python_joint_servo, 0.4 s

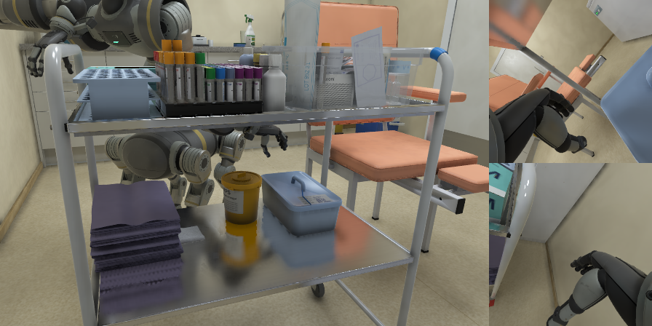R joints 143 19 -85 133 -120 107 -71, 597 29 837, -1 0 -100, 100 0 -1, 81, tips 13 -10 103, 18 89 104, 3 90 105, -11 90 102, -24 88 86. L joints 31 -2 59 118 -43 -98 66, 229 557 588, -37 13 -92, 65 -67 -36, 44, tips 13 -11 104, 18 -68 105, 4 -67 105, -11 -68 102, -23 -69 92. Torso joints 19. Camera 1286 944 910, -86 -41 -31, -43 90 1
right.servo_j([2.498, 0.332, -1.489, 2.327, -2.087, 1.859, -1.248])
right.gripper.move(0.081)
right.move_thumb(0.013, -0.010, 0.103)
right.move_index(0.018, 0.089, 0.104)
right.move_middle(0.003, 0.090, 0.105)
right.move_ring(-0.011, 0.090, 0.102)
right.move_little(-0.024, 0.088, 0.086)
left.servo_j([0.543, -0.032, 1.038, 2.054, -0.746, -1.709, 1.149])
left.gripper.move(0.044)
left.move_thumb(0.013, -0.011, 0.104)
left.move_index(0.018, -0.068, 0.105)
left.move_middle(0.004, -0.067, 0.105)
left.move_ring(-0.011, -0.068, 0.102)
left.move_little(-0.023, -0.069, 0.092)
torso.move(0.019)

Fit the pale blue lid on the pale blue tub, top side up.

finish()
